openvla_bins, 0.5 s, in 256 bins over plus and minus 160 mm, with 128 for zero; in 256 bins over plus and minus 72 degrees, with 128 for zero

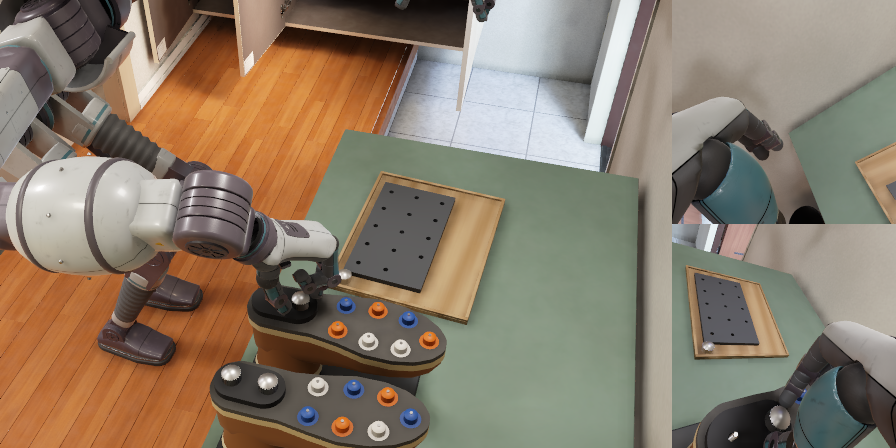R -49 99 1135, 0 73 68, 86 -35 36, 16, tips 22 32 153, 23 83 155, 9 54 92. L 187 -384 1432, 0 73 69, -97 -18 19, 119, tips 22 14 152, 30 -130 154, 6 -130 154. Base. Camera 1052, 0 -73 -69

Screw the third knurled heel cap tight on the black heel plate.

127 128 131 127 59 63 35 128 128 128 128 128 128 128 128 128 128 128 128 128 128 128 255 128 128 128 128 128 128 128 128 128 128 128 128
